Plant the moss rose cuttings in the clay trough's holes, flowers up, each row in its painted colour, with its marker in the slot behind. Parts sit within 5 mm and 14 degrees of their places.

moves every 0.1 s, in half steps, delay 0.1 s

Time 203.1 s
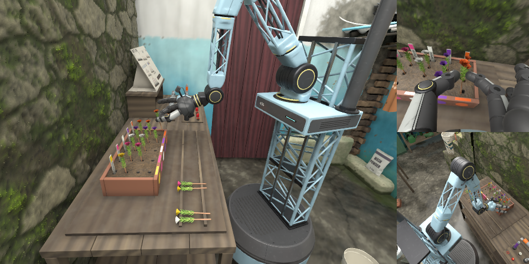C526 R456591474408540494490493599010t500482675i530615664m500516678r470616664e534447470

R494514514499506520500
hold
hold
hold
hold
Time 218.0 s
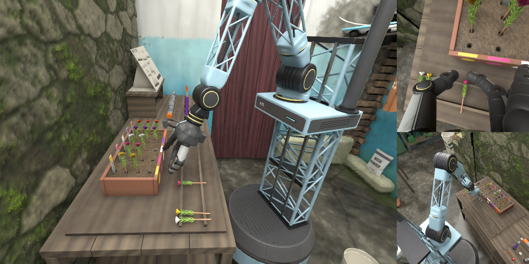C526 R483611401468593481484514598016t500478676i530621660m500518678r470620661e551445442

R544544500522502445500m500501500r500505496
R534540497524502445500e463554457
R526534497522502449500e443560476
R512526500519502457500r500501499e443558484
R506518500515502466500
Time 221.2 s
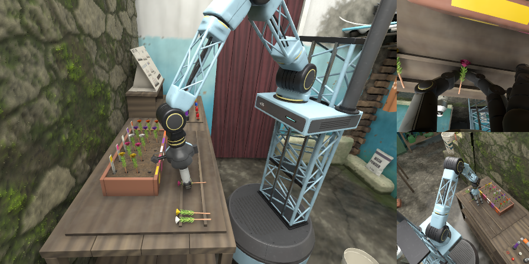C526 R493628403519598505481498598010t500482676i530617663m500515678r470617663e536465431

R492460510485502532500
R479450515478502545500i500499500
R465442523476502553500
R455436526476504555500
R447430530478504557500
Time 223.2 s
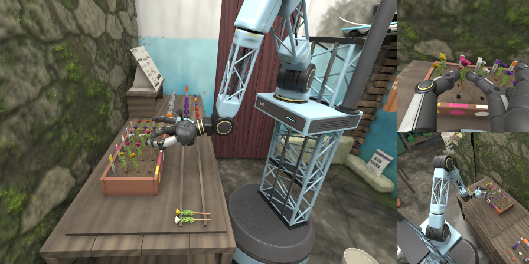C526 R458593420404529496494494600010t500482676i530615664m500515678r470616664e550461420

R502510498504500502500
R502522498506500502500
R502534498506500500500
R502540500e487536474
R502542500e485540473
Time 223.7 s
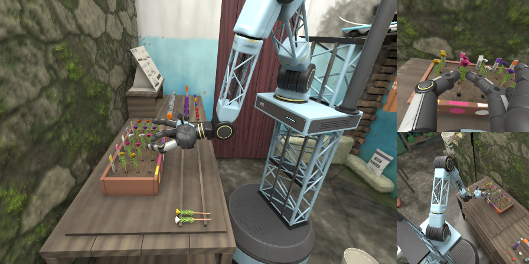C526 R458598419404528497494490599010t500482676i530615664m500515678r470616664e548467415

R502542498e483540479
R502534502e486530486
R500522504
R500508500
hold
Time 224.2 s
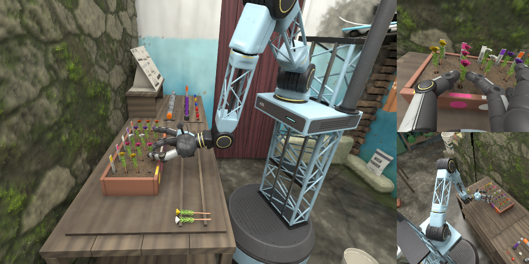C526 R458607420404528497494490599010t500482676i530615664m500515678r470616664e545474411

hold
hold
Rm500498500
Rt500501500m500499500
Rt500499500m500501500
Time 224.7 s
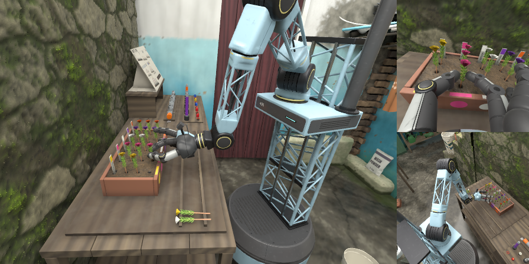C526 R459607419404528497494490599010t500482676i530615664m500516678r470616664e545474411

hold
Rt500498500m500501500
Rm500501500
Rt500497500m500503500
Rt500497500i500502498m500504500r500502498
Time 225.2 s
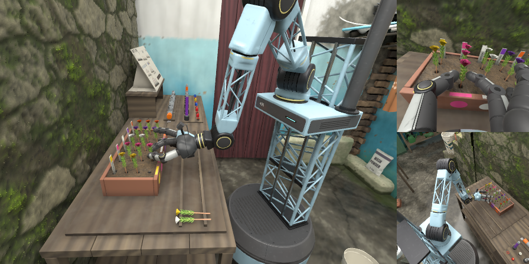C526 R459607419404528497494490599013t500480676i530615664m500517678r470616664e545474411

Ri500506496r500505496
Rt500498500i500507495r500507494
R502500500i500507495r500507495
R512496500i500504497
R524490503498500498500i500503497r500503498
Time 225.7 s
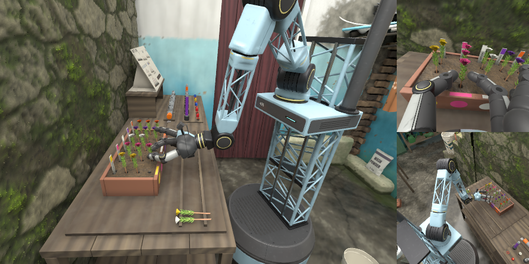C526 R459607419404528497494490599020t500477676i530623658m500520678r470624658e546474411

R536480501494498492500
R540472499487496482500i500501499e527432541
R534478489479494465500e530410565
R527492477474492451500t500501500m500499500e519404595
R525502461474492445500t500502499m500498499
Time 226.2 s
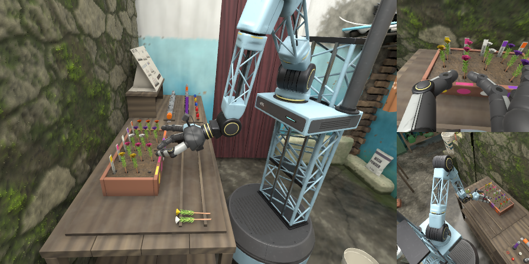C526 R468603418411544490491503600020t500477676i530625657m500521678r470624658e551461419

R530510449478494441500i500496504m500497499r500499501
R536514435484494439500t500501500i500500501m500499500r500501499
R539520423492496442500t500501500i500498502m500498500r500499500
R541524417496496444500t500501500i500498501r500498501
R543526409502496446500i500497502r500498502
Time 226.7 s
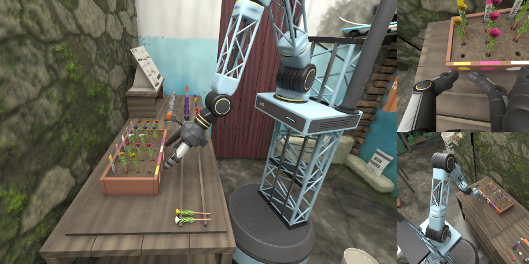C526 R479608399447582478495523597016t500479675i530622660m500518678r470620661e553445439

R543530411508498448500i500503497r500505496
R543532407510498450500i500503497m500501500r500503497
R541532409514496452500i500504497r500505496e507546426
R535532419516496453500i500503497r500505496e478556445
R528532433520496453500r500505496e447564466
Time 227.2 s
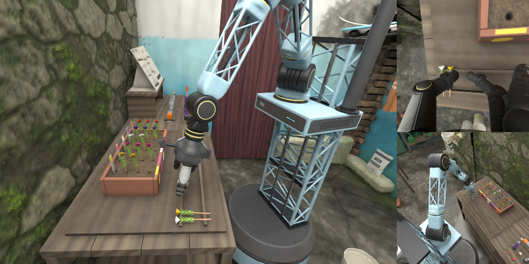C526 R490617377487598487502514599016t500479675i530618662m500518678r470621661e556455422

R524532441522496453500i500505496r500504496e425576479
R513526458519494459500e428572488
R505518476513496466500i500505496e442564488
R500510490507498478500i500505496r500504496
R500504498i500504496
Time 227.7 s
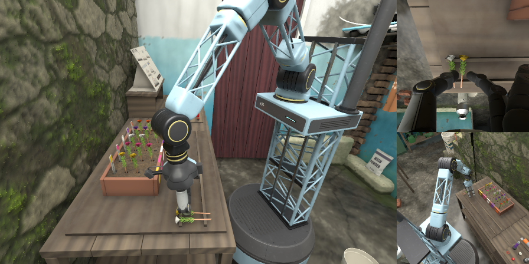C526 R495622367520598502501498600016t500479675i530622660m500518678r470621660e542470417

R500500500i500503497
Ri500503497
R500502500500496500500i500504496
R500506506500480500500
R502510512498464500500
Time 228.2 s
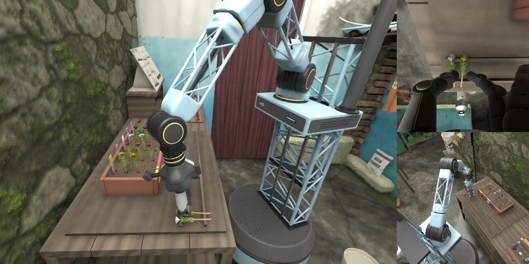C526 R495623368521598503498498600016t500479675i530622660m500518678r470622659e542471417

R502520512498470500500i500503497
R502528508
R500526506
R500516508500500500500r500503497
R500508508t500504500m500496500
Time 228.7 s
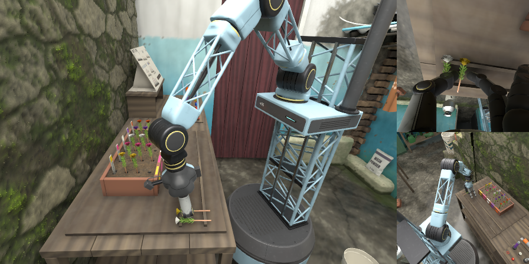C526 R495628370520598505481499598016t500479675i530621660m500518678r470622659e539474417

hold
Rr500503497
Rt500499500m500499500
Rt500500499i500502498m500498499r500501499
Rt500502500i500500499m500497499r500500499
Rt500502500i500499500r500499500
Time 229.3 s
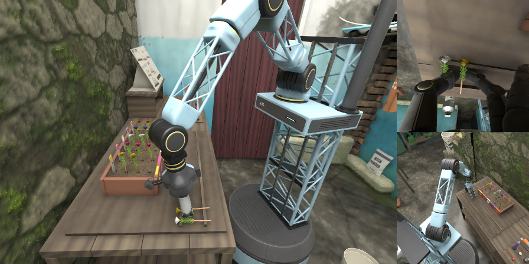C526 R495629371520598505481499598012t500481675i530621661m500516678r470621661e539474417

hold
hold
R500484502498500504500
R498466504496500508500i500505496r500505496
R494442510487502520500
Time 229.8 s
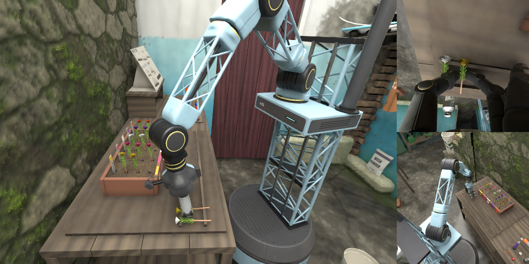C526 R495628371519598505481499598011t500481676i530614666m500515678r470614666e540473418

R490430514481502529500
R483420521475502535500
R471418531473504539500
R459416541471506543500
R450418548472504547500
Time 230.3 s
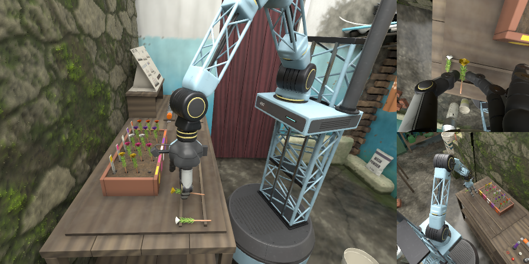C526 R490610375493599487482512598010t500481676i530617664m500515678r470617664e551451430

R440420558472504551500
R436432560476506553500
R434444560482510555500
R438458552488512558500
R444478544496514558500e512516450
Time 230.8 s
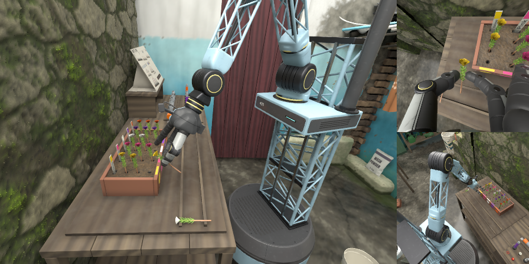C526 R474590389450580467478525594010t500481676i530617664m500515678r470617664e559437448

R449492540504518556500e501536424
R457510531512520554500e487558405
R469524521518522553500e469578401
R477536515522524551500e459592403
R486538510523522541500e469594403
